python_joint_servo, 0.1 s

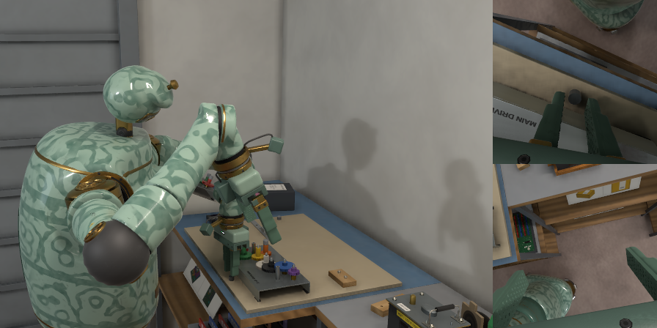R joints 112 75 -62 131 146 -122 81, 399 -293 316, 39 14 -91, 34 -94 0, 110. L joints 90 36 -96 134 108 -105 -18, 336 115 44, 0 0 -100, -50 86 0, 24. Torso joints 269. Base. Camera 363 -1293 680, 1 97 -24, 100 -1 0
right.servo_j([1.960, 1.307, -1.076, 2.282, 2.547, -2.129, 1.415])
right.gripper.move(0.110)
left.servo_j([1.569, 0.636, -1.680, 2.336, 1.887, -1.835, -0.318])
left.gripper.move(0.024)
torso.move(0.269)
base.move(0.000, 0.000, 0.000)

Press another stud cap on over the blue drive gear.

left.servo_j([1.524, 0.637, -1.694, 2.319, 1.825, -1.823, -0.335])
